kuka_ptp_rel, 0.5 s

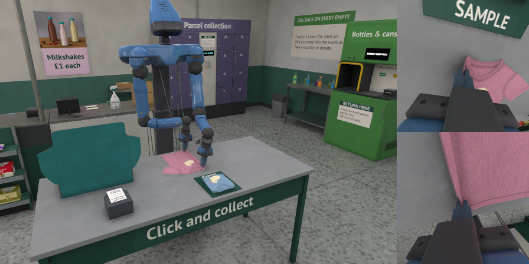R joints -56 -6 104 -3 -102 55, 259 30 24, 1 -9 -100, 1 -100 9, 4. L joints -17 22 67 9 -86 17, 550 33 24, 1 -17 -98, 1 -98 17, 4. Torso joints 762. Base. Camera 1941 -712 830, -84 43 -34, 46 89 -1

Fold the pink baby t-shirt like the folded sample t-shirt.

R: PTP_REL {A1 -0.47, A2 0.93, A3 -1.54, A4 0.15, A5 0.41, A6 0.52}
R: GRIP(0.0)
L: PTP_REL {A1 0.83, A2 0.22, A3 -0.94, A4 0.28, A5 0.08, A6 -0.91}
L: GRIP(0.2)
